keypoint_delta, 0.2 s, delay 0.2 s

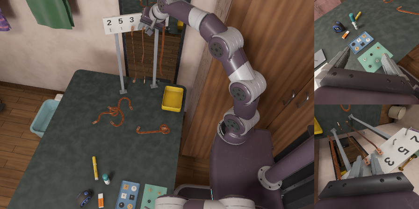R -31 679 881, -42 81 40, -89 -45 -3, 26. L 44 1049 204, -60 64 49, 78 32 54, 94. Camera 1181, 4 83 56, 100 -4 0

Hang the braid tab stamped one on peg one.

R507496476499500497499500497 L500500500
